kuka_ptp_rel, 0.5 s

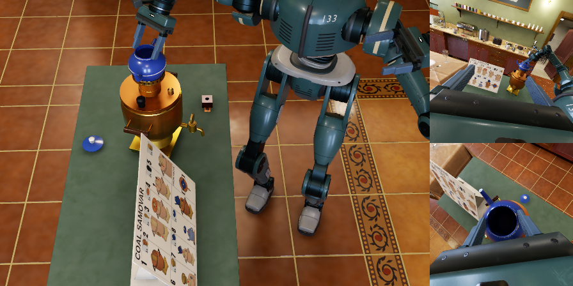R joints 112 86 -78 122 -98 95 49, 412 -406 417, 55 -15 -82, -26 -97 0, 67. L joints 41 43 32 134 -74 86 10, 325 235 557, 57 -82 -7, -82 -57 3, 110. Torso joints 392. Base. Camera 1464 292 1462, -59 -26 -76, -41 91 0

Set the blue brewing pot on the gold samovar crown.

R: PTP_REL {A1 -0.05, A2 0.08, A3 0.05, A4 -0.06, A5 0.09, A6 -0.19, A7 -0.31}
R: GRIP(82.3)
L: PTP_REL {A1 0.04, A2 0.02, A3 -0.06, A4 -0.01, A5 -0.02, A6 -0.02, A7 0.02}
